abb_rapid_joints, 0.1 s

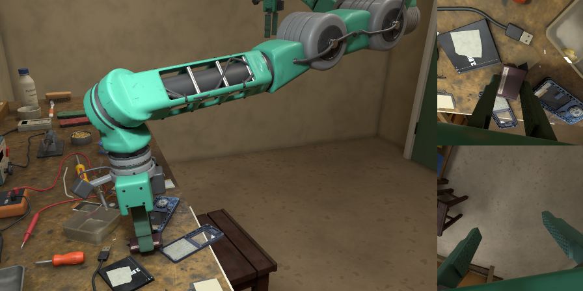R joints 25 -10 94 34 106 163 82, 444 -439 1006, 0 0 -100, 0 -100 0, 104. L joints 54 31 38 17 142 110 -57, 341 730 772, -9 -3 -100, 53 -85 -2, 33. Torso joints 421. Base. Camera 32 1178 1160, 35 -86 -37, -93 -37 0
T_ROB_R: MoveAbsJ [24.5,-9.6,93.5,34.0,106.3,163.3,81.8], vmax, fine, tool0;
T_ROB_R: g_MoveTo 104.0;
T_ROB_L: MoveAbsJ [54.1,30.6,37.7,17.3,141.6,109.5,-57.1], vmax, fine, tool0;
T_ROB_L: g_MoveTo 33.2;
Set_torso [421.4];
Set_base [0.0,0.0,0.0];

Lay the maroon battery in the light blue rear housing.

T_ROB_R: MoveAbsJ [24.6,-9.5,93.6,33.9,106.3,163.3,81.7], vmax, fine, tool0;
T_ROB_L: MoveAbsJ [53.8,27.0,42.9,19.5,139.7,114.9,-52.7], vmax, fine, tool0;
T_ROB_L: g_MoveTo 29.3;
Set_base [-0.1,0.1,0.0];
